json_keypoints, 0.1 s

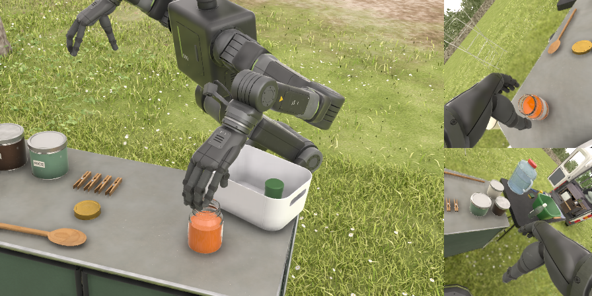R 435 41 238, 0 0 -100, 100 0 0, 96, tips 15 -12 123, 21 106 124, 4 106 125, -13 107 122, -28 104 102. L 415 664 138, 0 0 -100, -96 -30 0, 83, tips 15 2 125, 21 -95 126, 4 -96 125, -12 -96 122, -28 -96 106. Camera 863 1426 732, -46 -74 -49, -86 50 6
{"right": {"points": [434.8, 41.0, 358.1, 376.6, 40.9, 238.2, 492.6, 40.9, 238.0], "thumb": [14.9, -12.0, 123.1], "index": [21.1, 105.6, 124.2], "middle": [3.9, 106.3, 125.3], "ring": [-12.6, 106.7, 121.6], "little": [-28.2, 104.3, 102.2]}, "left": {"points": [414.1, 664.0, 258.2, 365.5, 648.9, 138.0, 463.7, 679.3, 138.4], "thumb": [14.6, 2.3, 124.6], "index": [21.2, -95.3, 125.8], "middle": [3.6, -95.5, 125.4], "ring": [-12.4, -95.7, 121.9], "little": [-27.9, -96.3, 106.5]}}

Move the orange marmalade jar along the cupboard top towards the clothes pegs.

{"right": {"points": [435.0, 40.8, 358.0, 376.8, 40.8, 238.0, 492.8, 40.8, 237.9]}, "left": {"points": [413.9, 663.3, 250.6, 367.9, 649.1, 130.3, 461.1, 677.9, 130.8], "thumb": [14.6, -1.7, 124.6], "index": [21.2, -92.3, 125.8], "middle": [3.6, -90.5, 125.4], "ring": [-12.4, -91.7, 121.9], "little": [-27.9, -92.3, 108.5]}}
